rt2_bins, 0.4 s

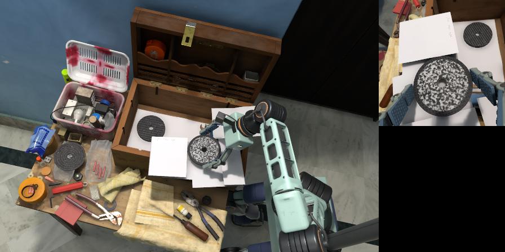R 359 -145 197, 50 3 -87, 5 -100 0, 109. Camera 538 290 1240, -11 -44 -89, -99 2 11

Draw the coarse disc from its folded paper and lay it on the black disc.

0 119 126 154 129 110 129 71
